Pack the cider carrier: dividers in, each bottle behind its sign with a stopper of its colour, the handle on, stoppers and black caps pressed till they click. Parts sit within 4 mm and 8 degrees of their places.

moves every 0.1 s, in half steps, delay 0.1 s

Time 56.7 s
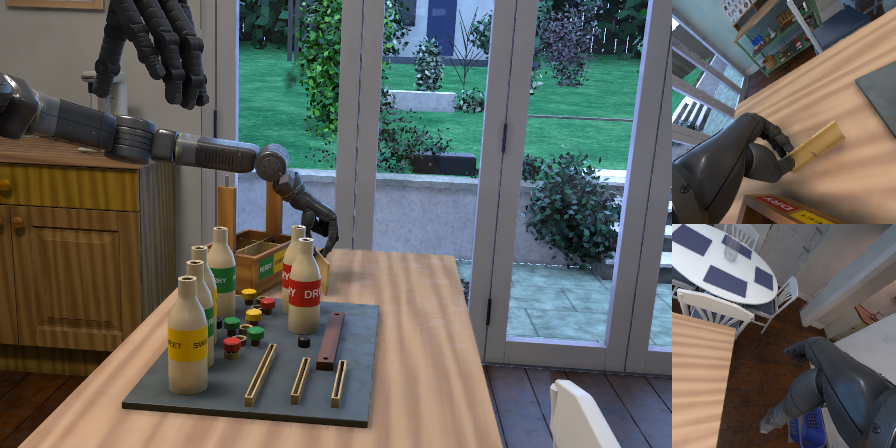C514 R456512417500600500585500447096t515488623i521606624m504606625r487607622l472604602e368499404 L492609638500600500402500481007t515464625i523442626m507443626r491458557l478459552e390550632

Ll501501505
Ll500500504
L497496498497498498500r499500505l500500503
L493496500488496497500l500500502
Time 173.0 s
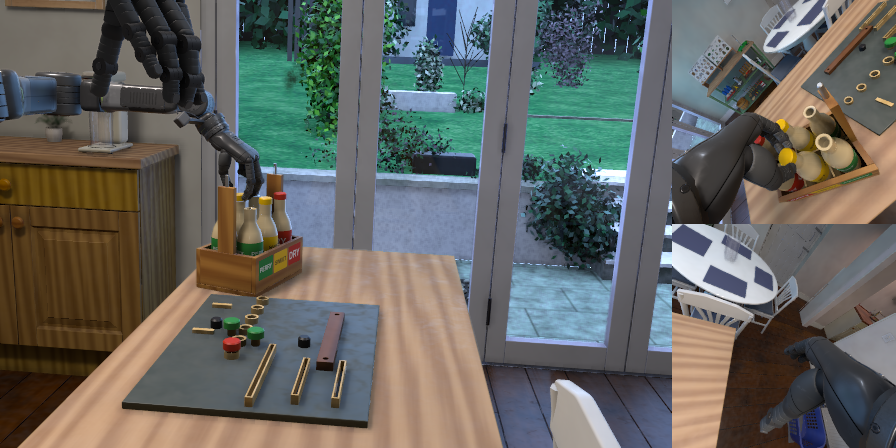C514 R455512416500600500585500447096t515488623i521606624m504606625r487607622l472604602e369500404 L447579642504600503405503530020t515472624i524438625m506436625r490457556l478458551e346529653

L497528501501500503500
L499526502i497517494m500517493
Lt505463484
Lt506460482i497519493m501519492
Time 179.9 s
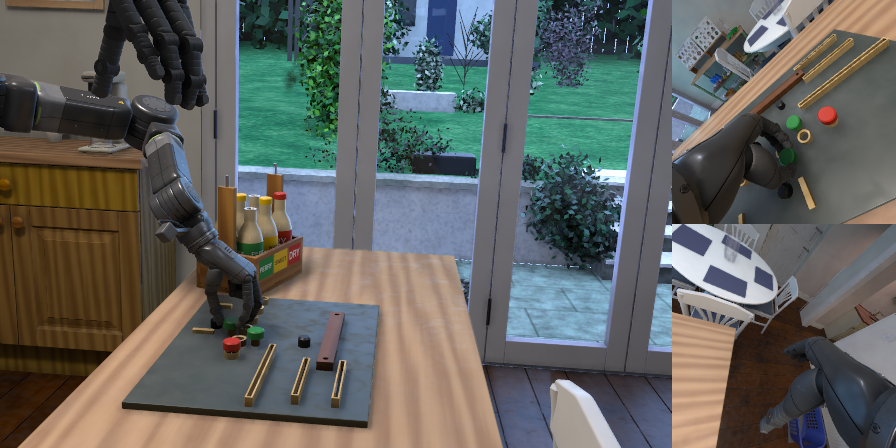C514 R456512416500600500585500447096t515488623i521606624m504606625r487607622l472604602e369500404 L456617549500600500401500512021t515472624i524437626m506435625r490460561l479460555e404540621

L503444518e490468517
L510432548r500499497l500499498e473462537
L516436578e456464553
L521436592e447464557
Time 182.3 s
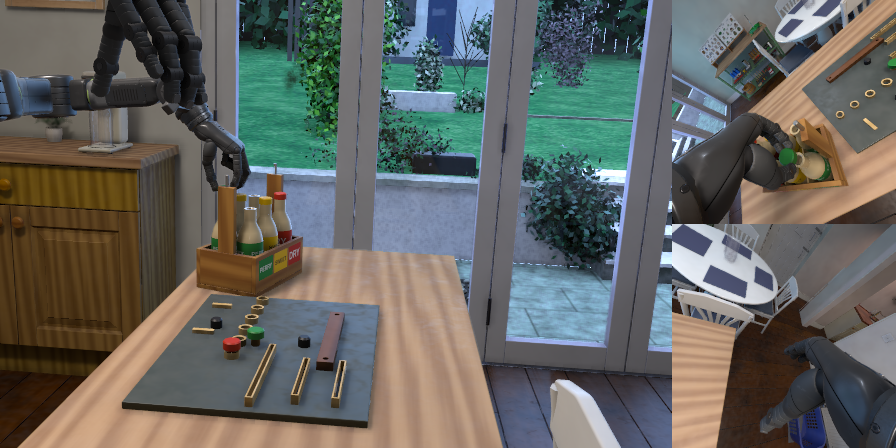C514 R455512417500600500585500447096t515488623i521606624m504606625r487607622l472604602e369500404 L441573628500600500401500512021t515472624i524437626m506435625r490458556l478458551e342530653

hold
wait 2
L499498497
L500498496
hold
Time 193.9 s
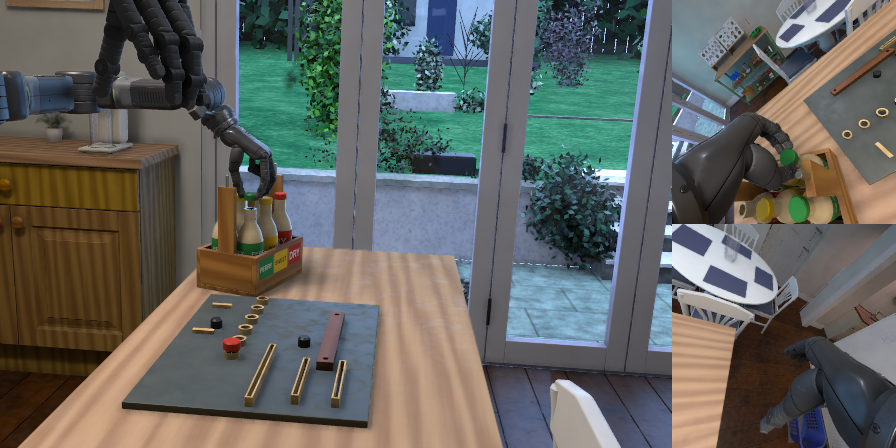C514 R456512417500600500585500447096t515488623i521606624m504606625r487607622l472604602e369500404 L456575621502600498401502512020t515472624i525438625m506437625r490457556l478458552e357527651

L498518499t505461482i496524490l500500499
L498520499
L498520499
L498522499t503460481i491519491m500518491
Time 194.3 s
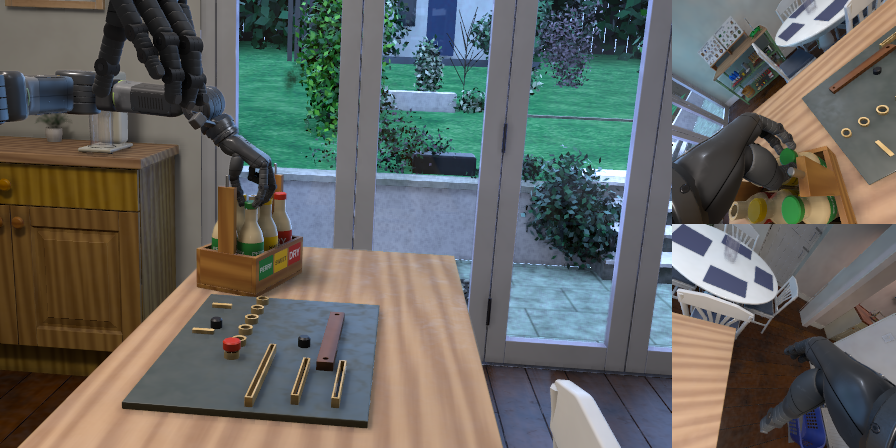C514 R456512417500600500585500447096t515488623i521606624m504606625r487607622l472604602e369500404 L456579622502600498401502512016t516471624i530444624m505437625r490457556l478458551e357527651

L497528498t504458478i489518491m500521489
L497536501t505458479
Li494520491
L499534506t509460480m507522490
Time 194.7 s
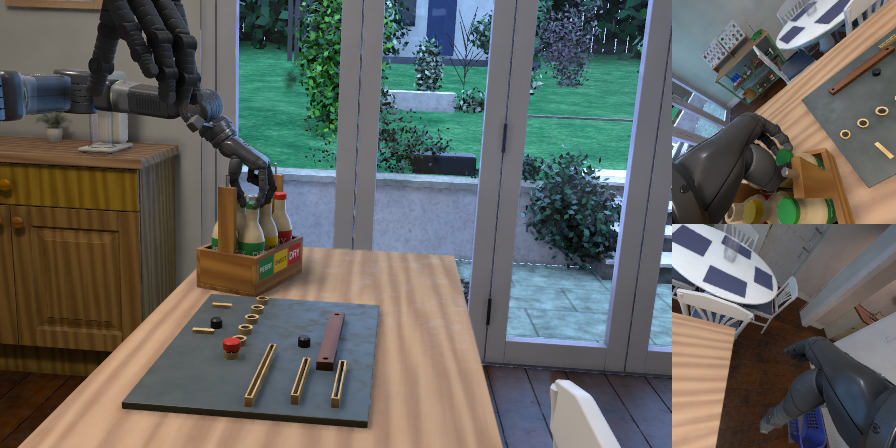C514 R454512416500600500585500447096t515488623i521606624m504606625r487607622l472604602e369500404 L456579620504600498401504512016t511469623i523441625m498436625r490457556l478458551e357527651

hold
hold
L500526507t504468486i495516493m499518492
L500518504t501488497i498505498m497508497
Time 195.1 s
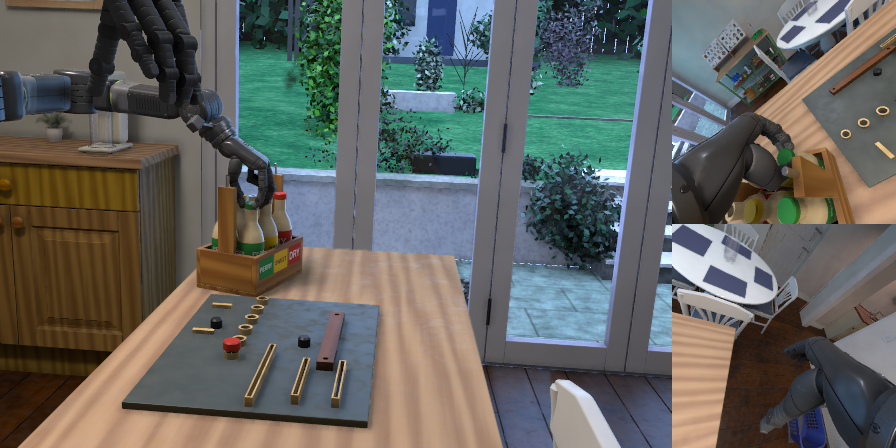C514 R455512416500600500585500447096t515488623i521606624m504606625r487607622l472604602e369500404 L456580621504600497401504512017t513470623i526441625m509434626r490457556l478458551e357527651

L500508504t501500500i500499500m497501499
L500500504t502501500i501498500m499500499
L500498504t501501500i500497501m499499500
Lt501501500i500497501m499499500
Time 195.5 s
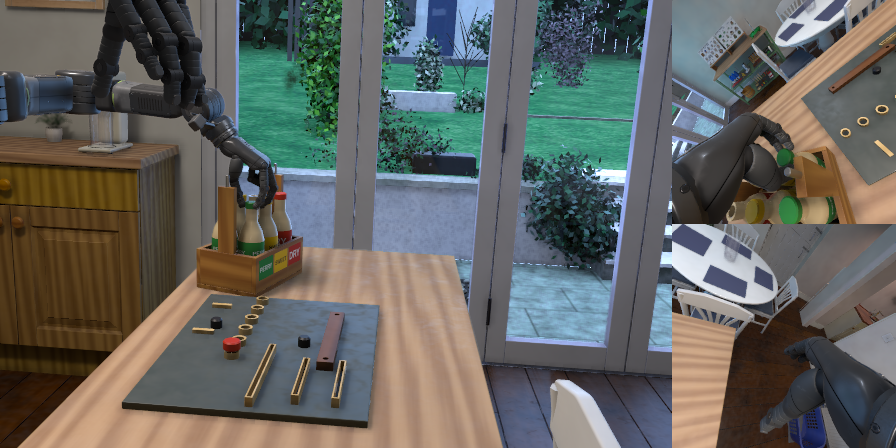C514 R456512417500600500585500447096t515488623i521606624m504606625r487607622l472604602e369500404 L456579621502600498401502512022t513472623i526440625m505432626r490457556l478458551e357527651

Lt501504500i500492500m499495500r500501501l500501501
Lt501505500i500490499m501494499r500502504
Lt501504501i499493500m502496500r500501503l501502505
Li498497500m502501500r500501507l501501504
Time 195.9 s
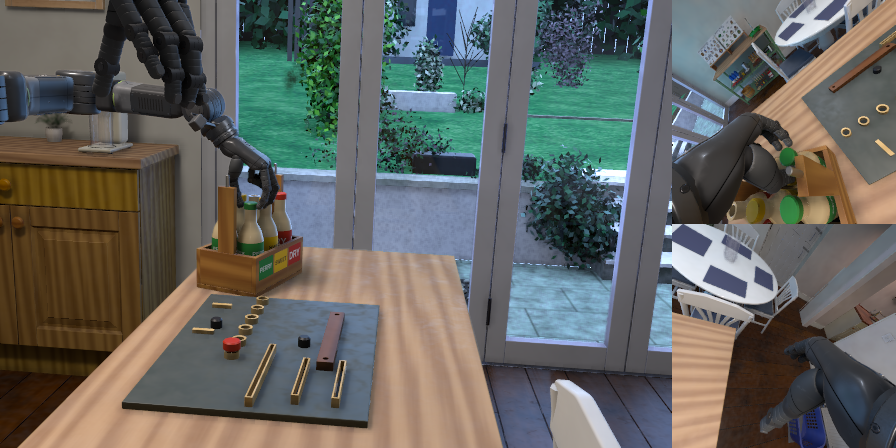C514 R456512417500600500585500447096t515488623i521606624m504606625r487607622l472604602e369500404 L456580622502600498401502512031t514476624i526433625m504428625r490458557l478459551e357527651

L499492497t501503500i498497500m501500500l501502504
L499466497500498500500t501502500r500500504l501502503
L507440492500494500500i500498500r500500502l501501503
L531444479500488500500r500500502
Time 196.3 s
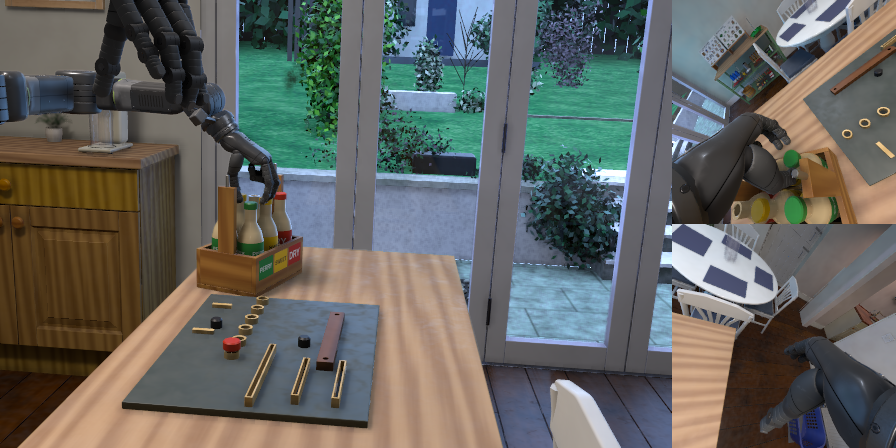C514 R456512417500600500585500447096t515488623i521606624m504606625r487607622l472604602e369500404 L457575622502600498401502511037t515479624i524427625m506427625r490459564l479462557e357527651

L557466460502484501500
Re498500499 L558502435502482501500l500499501e578484475
L541532413502480501500
L520542402500480500500
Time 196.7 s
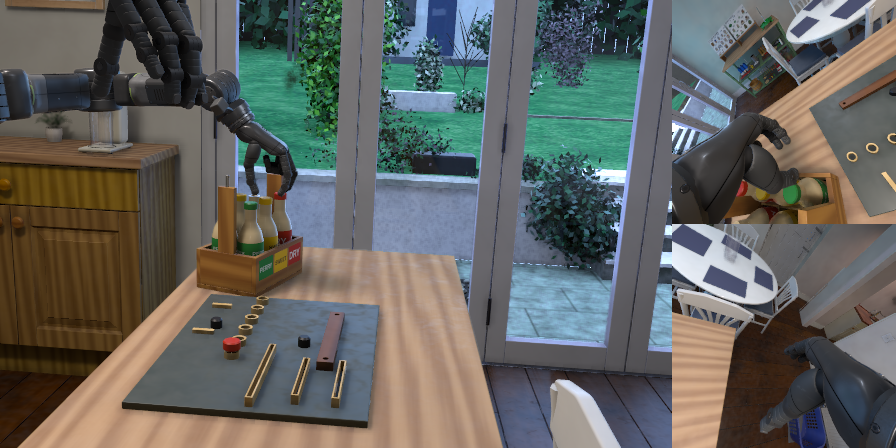C514 R456512417500600500585500447096t515488623i521606624m504606625r487607622l472604602e369500404 L467571611501600498400501499038t515480624i524427625m506427625r490459566l479461559e369525648

L502548396500480500500l500500501
L493542395501482498500
L491542396500482500500
L489542395500480500500e570504451
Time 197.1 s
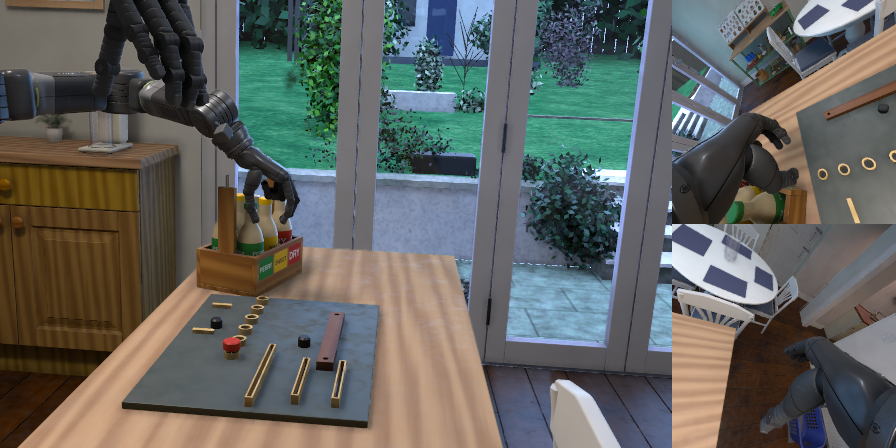C514 R456512417500600500585500447096t515488623i521606624m504606625r487607622l472604602e369500404 L469580592501600499401501486038t515480624i524427625m506427625r490459566l479461560e383525641

L487540394500480500500e572506443
L485540393500480500500e574512432
L482542395501480503500e574514424
L483538396500480500500
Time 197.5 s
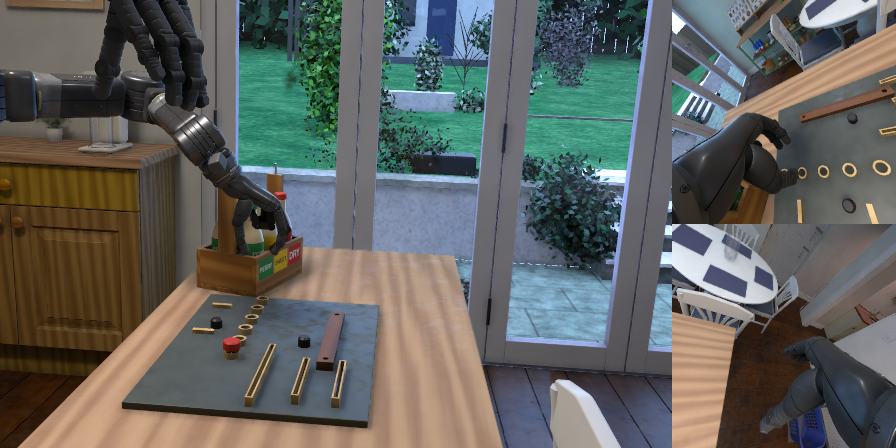C514 R456512416500600500585500447096t515488623i521606624m504606625r487607622l472604602e369500404 L466591567501600499404501470038t515480624i524427625m506427625r490459566l479461560e398527629

L482542398500480500500
L485540397500480500500
L484544399500482500500e551530397
L485544402500482500500e542532392
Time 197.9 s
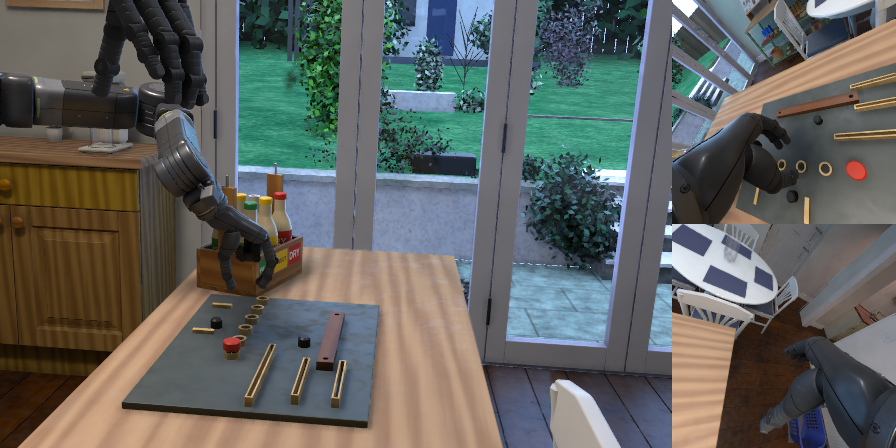C514 R456512416500600500585500447096t515488623i521606624m504606625r487607622l472604602e369500404 L463599548501600500409500458038t515480624i524427625m506427625r490459566l479461560e412532610

L484544406500482500500e532534398
L487538429500486500500
L492530455500490500500
L495514481
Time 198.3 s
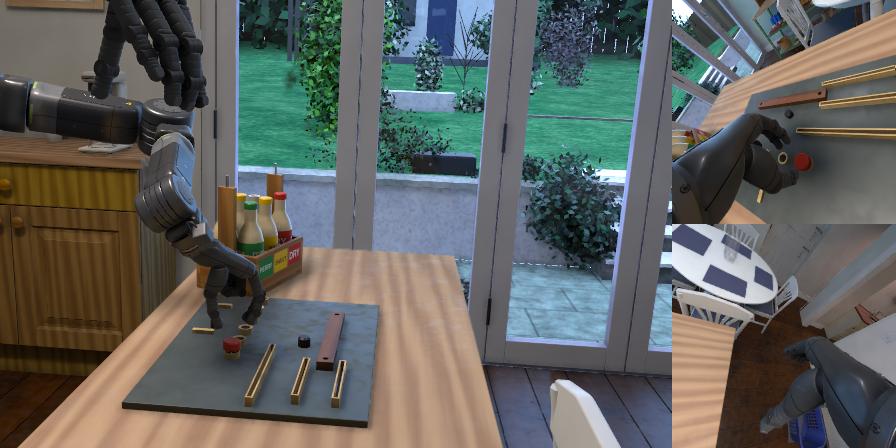C514 R456513416500600500585500447096t515488623i521606624m504606625r487607622l472604602e369500404 L460610527500600500416501447038t515480624i524427625m506427625r490459566l479461560e419539589

hold
L499498502
hold
L499500502
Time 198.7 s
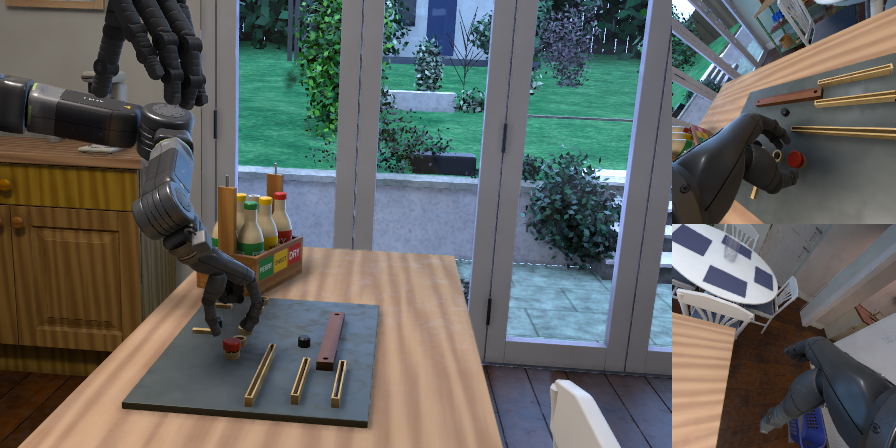C514 R456512416500600500585500447096t515488623i521606624m504606625r487607622l472604602e369500404 L460611526500600500416501445038t515480624i524427625m506427625r490459566l479461560e420541586

L499512502
L501522503499500502500t500498500i500502500m501502500
L501526503t500495500i500504500m501505500
L501524503
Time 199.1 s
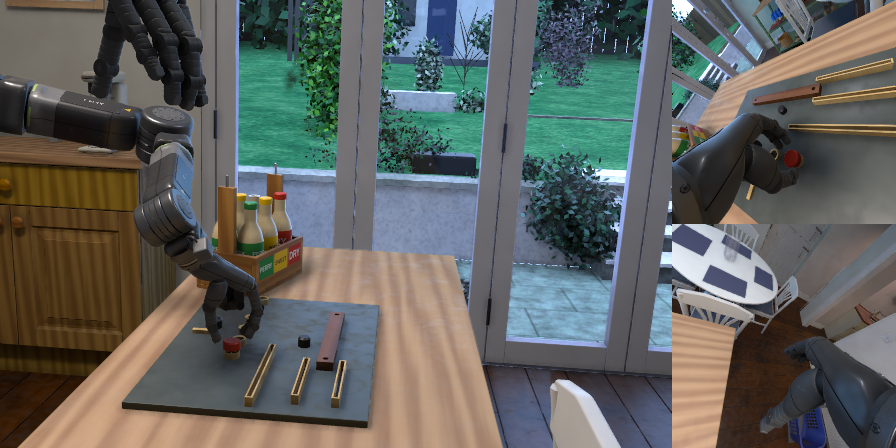C514 R456512416500600500585500447096t515488623i521606624m504606625r487607622l472604602e369500404 L460614526500600500416500445036t515479624i524428625m506428625r490459566l479461560e419542585

L496514502t500496500i500504500m500505500
L496504502t500496500i500504500m500505500
Li500504500m500505500
L499498502t500496500i500504500m500505500
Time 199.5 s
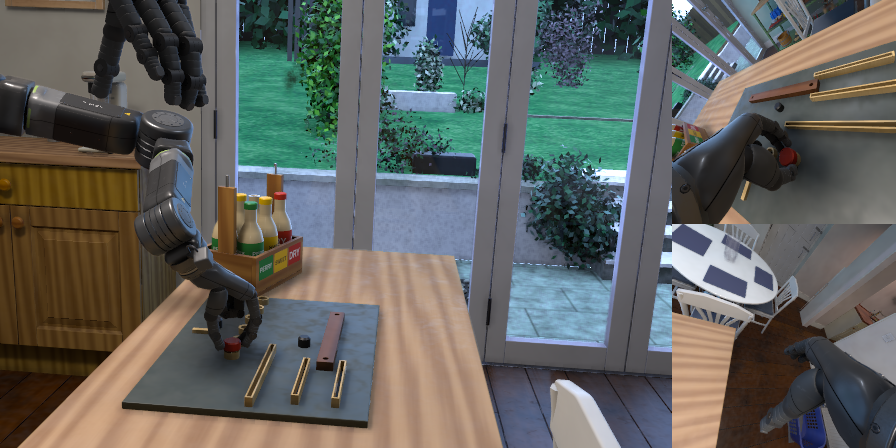C514 R456512416500600500585500447096t515488623i521606624m504606625r487607622l472604602e369500404 L460617526500600500416500446026t515474624i524433625m507434625r490459566l479461560e419544585

Lt500501500i500504500m500499500
Li500504500
Lt500496499i499500500m499503499
Lt501489498i499502499m499507498r500500498l500500498
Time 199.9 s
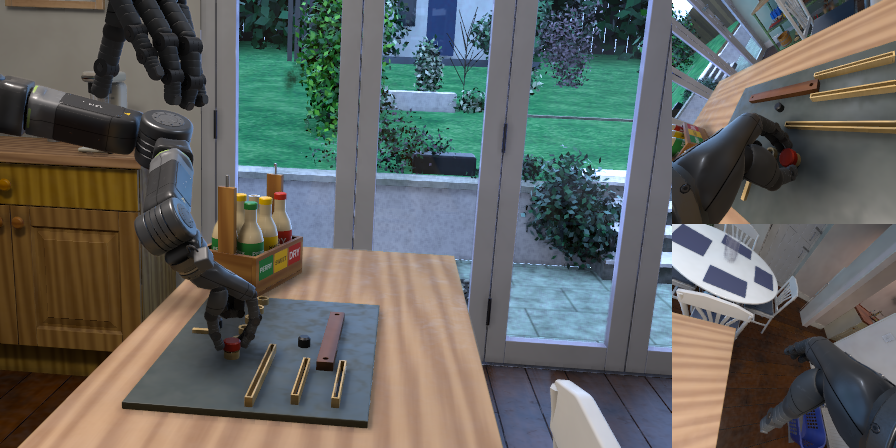C514 R456512416500600500585500447096t515488623i521606624m504606625r487607622l472604602e369500404 L460617526500600500416500446025t515475625i524436625m507434626r490459566l479461560e419544585

Lt501487497i499503499r500500497l501500497
Lt501487497i499505498m500506498
Lm500507498r500500497l501499497
Lt500488497r500500497
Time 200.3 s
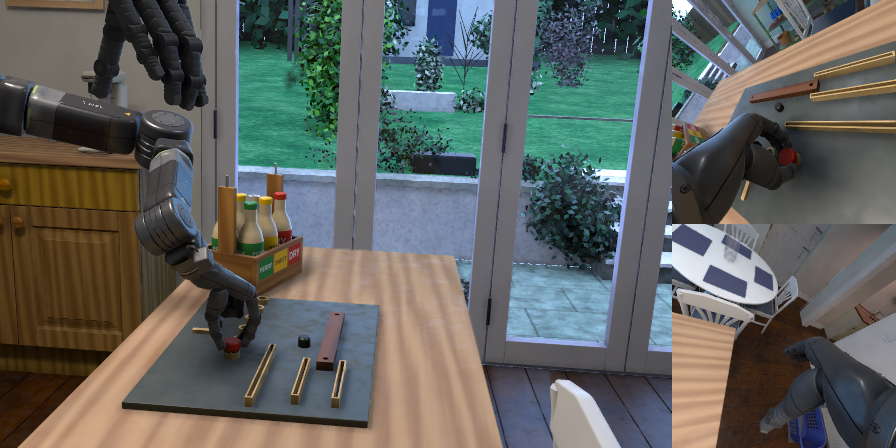C514 R456512416500600500585500447096t515488623i521606624m504606625r487607622l472604602e369500404 L460617526500600500416500446022t516473624i523436625m506435625r490459563l479461557e419544585

L500498504l501500498
Lr500500497l500500498
hold
Li500505499r500499497l500500498
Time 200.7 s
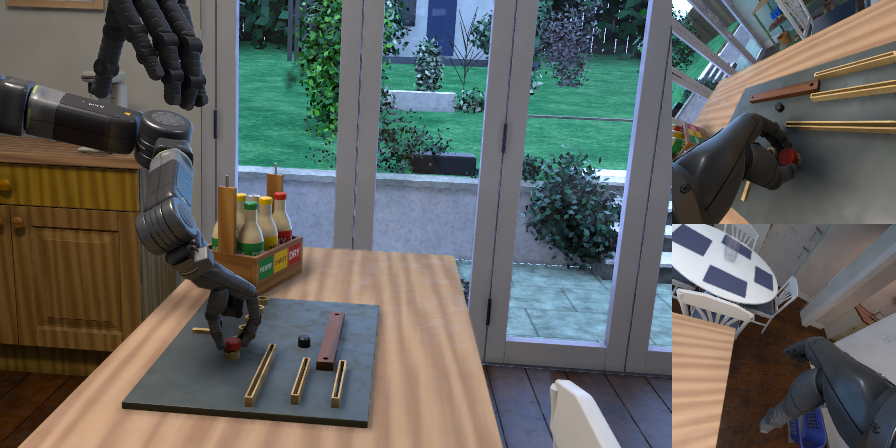C514 R456512416500600500585500447096t515488623i521606624m504606625r487607622l472604602e369500404 L460617526500600500416500446022t516473624i523436625m506436626r490460560l479460554e419544585

hold
Lr500499498l500499498
L499484506
L501458514500496500500e502474513
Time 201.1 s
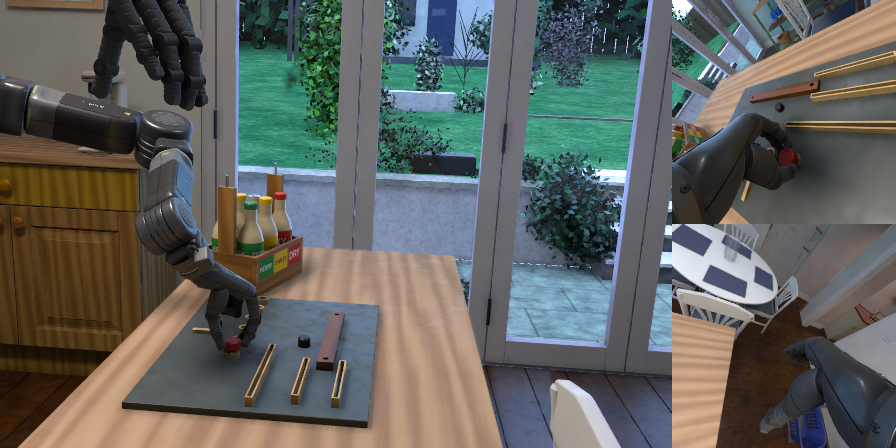C514 R456512416500600500585500447096t515488623i521606624m504606625r487607622l472604602e369500404 L460617526499600500416500446022t516473624i524436625m506436626r490459557l479460552e419544585

L505440538500492500500t499488497r500499499l500499499e500462531
L509440571500486500500t500486497m500508497e493466554
L510448595500482500500e484470572
L512450603498480499500r499499499e479472574
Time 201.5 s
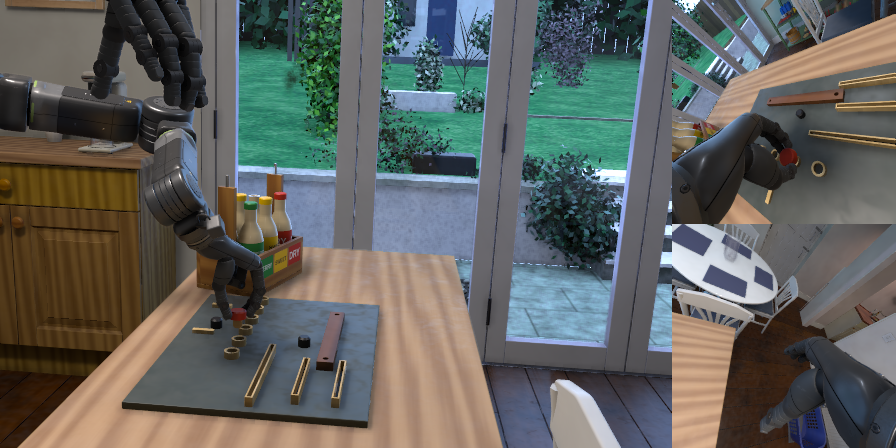C514 R456513416500600500585500447096t515488623i521606624m504606625r487607622l472604602e369500404 L462606536500600500421500439022t515473624i524436625m506436626r490458556l478459551e419538592

L511454605500480500500t500486496e474472573
L512454603500480500500i499506499e472476565
L512456603500480500500e468476565
L514456604500480500500t500485496i499506498m500509496
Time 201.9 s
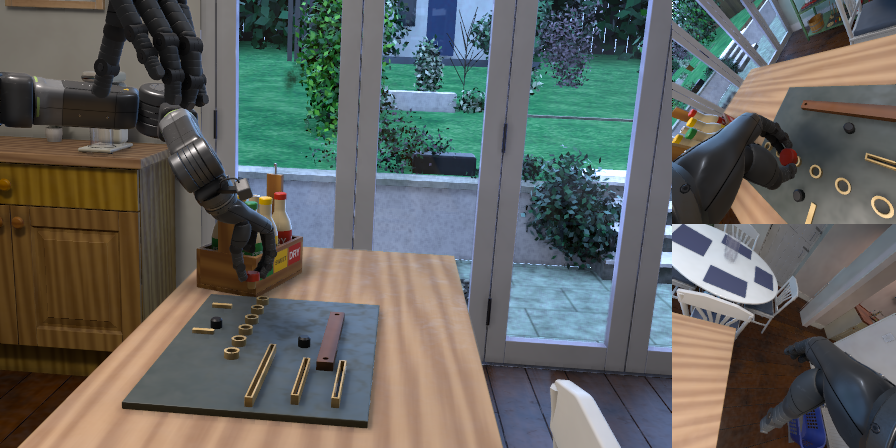C514 R456512416500600500585500447096t515488623i521606624m504606625r487607622l472604602e369500404 L465596559500600499431500428022t515472624i524436625m506435626r489457556l478459551e413532608

L513458606502480501500
L512456603502480501500
L511456602500480500500
L506458602500480500500e464480544
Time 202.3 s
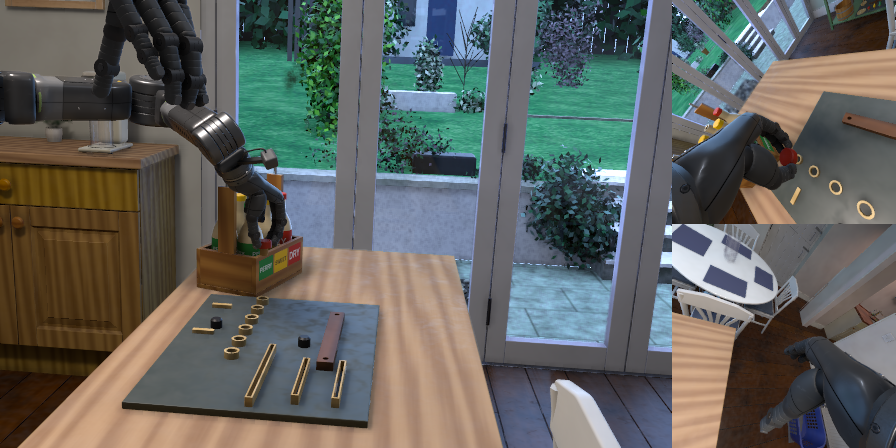C514 R456512416500600500585500447096t515488623i521606624m504606625r487607622l472604602e369500404 L468587581500600499442499419022t515472624i524436625m507436626r489457556l478459551e405528621

L502456604501480498500e464480539
L501456603503480499500e464486537
L498454604500480500500e463488534
L493458604500480500500e460492534
